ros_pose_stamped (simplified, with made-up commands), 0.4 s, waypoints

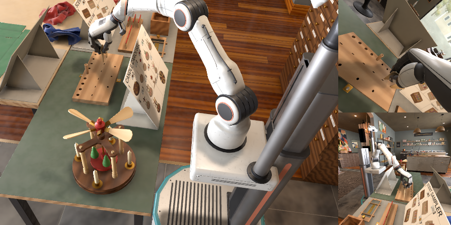R 676 -461 116, 1 -14 -99, 99 13 -1, 0, tips 23 59 176, 30 81 177, 5 77 175, -14 57 94, -30 56 85. Base. Camera 286 770 1059, 1 -68 -74, -99 -10 9
pose: {position: {x: 0.6761, y: -0.4614, z: 0.1156}, orientation: {x: 0.657, y: 0.750, z: -0.051, w: 0.050}}
gripper: {position: 0.0000}
thumb: {thumb_x: 0.0225, thumb_y: 0.0585, thumb_z: 0.1762}
index: {index_x: 0.0302, index_y: 0.0808, index_z: 0.1773}
middle: {middle_x: 0.0053, middle_y: 0.0772, middle_z: 0.1754}
ring: {ring_x: -0.0141, ring_y: 0.0571, ring_z: 0.0938}
little: {little_x: -0.0304, little_y: 0.0557, little_z: 0.0849}
base: {forward: 0.0000, left: 0.0000, turn_left: 0.000}

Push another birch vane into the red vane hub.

pose: {position: {x: 0.6750, y: -0.4515, z: 0.1406}, orientation: {x: 0.658, y: 0.750, z: -0.054, w: 0.048}}
thumb: {thumb_x: 0.0227, thumb_y: 0.0638, thumb_z: 0.1744}
index: {index_x: 0.0298, index_y: 0.0777, index_z: 0.1769}
middle: {middle_x: 0.0055, middle_y: 0.0746, middle_z: 0.1739}
ring: {ring_x: -0.0136, ring_y: 0.0566, ring_z: 0.0933}
little: {little_x: -0.0301, little_y: 0.0549, little_z: 0.0840}
base: {forward: 0.0002, left: -0.0001, turn_left: 0.000}
